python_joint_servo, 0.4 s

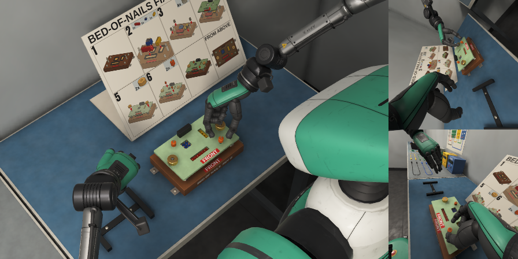R joints -45 132 22 118 -9 15 134, 409 -116 91, -25 34 -91, 76 65 3, 14, tips 15 27 124, 15 67 125, 6 44 74, -10 40 66, -22 39 59. L joints 50 70 -50 123 82 -49 -42, 462 164 140, 44 1 -90, -17 98 -7, 46, tips 15 -17 124, 24 -78 126, 6 -78 126, -10 -40 66, -22 -39 60. Torso joints 312. Camera -102 498 1156, 42 -43 -80, -73 -68 -1
right.servo_j([-0.786, 2.306, 0.388, 2.052, -0.165, 0.257, 2.343])
right.gripper.move(0.014)
right.move_thumb(0.015, 0.027, 0.124)
right.move_index(0.015, 0.067, 0.125)
right.move_middle(0.006, 0.044, 0.074)
right.move_ring(-0.010, 0.040, 0.066)
right.move_little(-0.022, 0.039, 0.059)
left.servo_j([0.874, 1.220, -0.868, 2.147, 1.434, -0.851, -0.737])
left.gripper.move(0.046)
left.move_thumb(0.015, -0.017, 0.124)
left.move_index(0.024, -0.078, 0.126)
left.move_middle(0.006, -0.078, 0.126)
left.move_ring(-0.010, -0.040, 0.066)
left.move_little(-0.022, -0.039, 0.060)
torso.move(0.312)

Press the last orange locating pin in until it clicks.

right.servo_j([-0.664, 2.469, 0.298, 2.163, -0.199, 0.058, 2.355])
right.move_thumb(0.015, 0.026, 0.124)
right.move_ring(-0.010, 0.041, 0.066)
right.move_little(-0.021, 0.039, 0.059)
left.servo_j([0.873, 1.221, -0.868, 2.147, 1.435, -0.851, -0.738])
left.move_thumb(0.014, -0.016, 0.125)
left.move_ring(-0.010, -0.040, 0.065)
